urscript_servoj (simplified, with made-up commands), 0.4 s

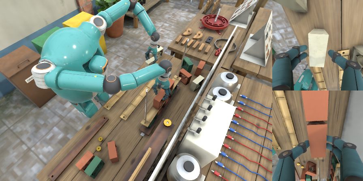R joints 97 10 -76 47 -93 89 -112, 535 50 228, 2 -9 -100, 98 -20 4, 38, tips 0 -27 145, 12 28 147, -12 28 147. L joints 68 93 -98 102 -81 51 -10, 328 473 99, -7 -7 -100, 88 -47 -3, 56, tips 0 37 145, 12 -35 146, -12 -36 147. Torso joints 485. Base. Camera 636 -539 1049, -25 55 -80, 92 39 -3
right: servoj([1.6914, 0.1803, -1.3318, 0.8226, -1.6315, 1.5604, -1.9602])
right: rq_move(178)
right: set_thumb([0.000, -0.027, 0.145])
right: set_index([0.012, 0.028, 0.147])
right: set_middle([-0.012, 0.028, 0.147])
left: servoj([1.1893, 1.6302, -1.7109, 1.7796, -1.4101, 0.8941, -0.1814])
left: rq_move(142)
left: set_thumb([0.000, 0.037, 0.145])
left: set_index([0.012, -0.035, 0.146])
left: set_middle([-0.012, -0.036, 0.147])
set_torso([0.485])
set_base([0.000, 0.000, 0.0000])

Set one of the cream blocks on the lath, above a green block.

right: rq_move(206)
right: set_thumb([0.000, -0.026, 0.144])
right: set_index([0.012, 0.026, 0.146])
right: set_middle([-0.012, 0.025, 0.146])
left: servoj([1.1894, 1.6315, -1.7104, 1.7807, -1.4107, 0.8932, -0.1811])
left: rq_move(187)
left: set_thumb([0.000, 0.025, 0.145])
left: set_index([0.012, -0.023, 0.146])
left: set_middle([-0.012, -0.024, 0.147])
set_base([0.000, 0.000, 0.0001])
